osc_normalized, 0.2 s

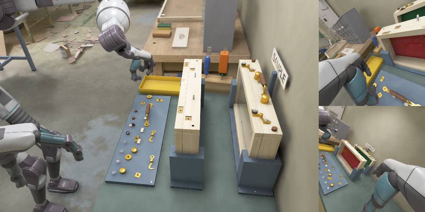R 620 -516 346, 25 15 -96, 84 46 29, 119, tips 21 -14 152, 30 130 154, 6 130 155. L 694 130 183, 0 0 -100, -57 -82 0, 19, tips 24 -30 134, 25 -83 135, 8 -54 93. Base. Camera 952 -829 783, -16 77 -62, 99 15 -6

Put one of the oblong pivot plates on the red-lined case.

[0.000, 0.000, 0.000, 0.000, 0.000, 0.000, -1.00, 0.000, 0.000, 0.000, 0.000, 0.000, 0.000, 0.000, 0.000, 0.000, 0.081, 0.155, -0.183, 0.008, -0.002, 0.218, 0.68, -0.001, -0.004, -0.009, -0.003, -0.007, 0.007, 0.000, 0.000, 0.000, 0.000, 0.000, 0.000]
